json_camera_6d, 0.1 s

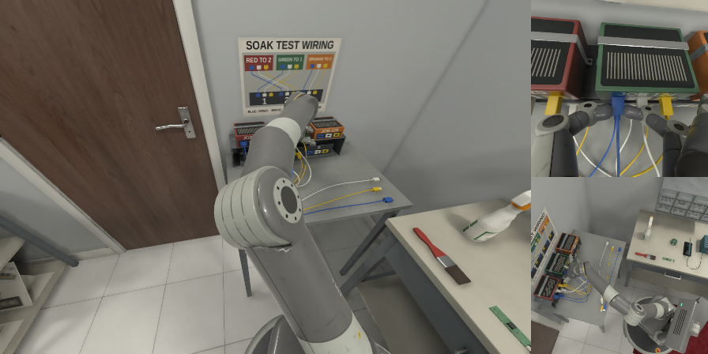R 89 -165 810, -7 15 99, 99 -13 9, 14, tips 0 -22 157, 30 126 155, 0 16 159, -30 126 155. Base. Head 17 41. Camera 560, 1 -74 -67
{"arm": {"position": [0.089, -0.165, 0.810], "rotation": [-0.140, -0.981, 0.135, 0.988, -0.130, 0.086], "gripper": 0.014, "thumb": [0.000, -0.022, 0.157], "index": [0.030, 0.126, 0.155], "middle": [0.000, 0.016, 0.159], "ring": [-0.030, 0.126, 0.155]}, "base": [0.000, 0.000, 0.000], "head": [0.289, 0.721]}

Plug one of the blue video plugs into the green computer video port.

{"arm": {"position": [0.089, -0.165, 0.813], "rotation": [-0.138, -0.981, 0.136, 0.988, -0.126, 0.087], "gripper": 0.017, "thumb": [0.000, -0.024, 0.157], "index": [0.030, 0.126, 0.155], "middle": [0.000, 0.018, 0.159], "ring": [-0.030, 0.124, 0.156]}, "base": [0.000, 0.000, 0.000], "head": [0.288, 0.721]}
